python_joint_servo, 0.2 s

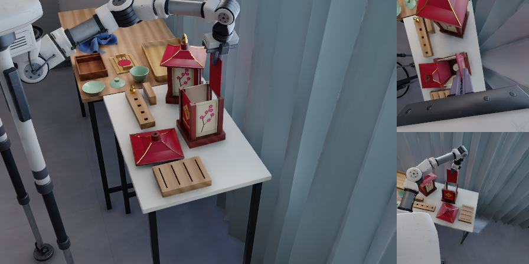R joints 14 111 97 55 81 109 -133, 745 -372 312, 11 28 -95, 92 -39 -1, 2. Torso joints 630. Camera -260 -1274 1090, 55 54 -63, 71 -71 1
arm.servo_j([0.240, 1.935, 1.699, 0.965, 1.420, 1.897, -2.323])
arm.gripper.move(0.002)
torso.move(0.630)

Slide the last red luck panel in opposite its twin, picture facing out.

arm.servo_j([0.217, 1.896, 1.712, 1.022, 1.432, 1.851, -2.359])
arm.gripper.move(0.000)
